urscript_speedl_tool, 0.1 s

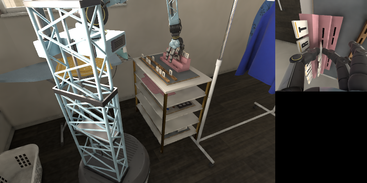R 345 570 1402, 22 95 24, -89 30 -36, 1, tips 0 -14 175, 30 96 176, 0 10 178, -30 95 175. Base. Camera 709, -2 57 82, 100 4 0

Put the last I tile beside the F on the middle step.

speedl(in_tool([0.011, 0.024, 0.005, 0.11, 0.04, -0.02]), a=5)
rq_move(255)
set_thumb([0.000, 0.000, 0.000])
set_index([0.000, 0.000, 0.000])
set_middle([0.000, 0.000, 0.000])
set_ring([0.000, 0.000, 0.000])
set_base([0.000, 0.000, 0.00])
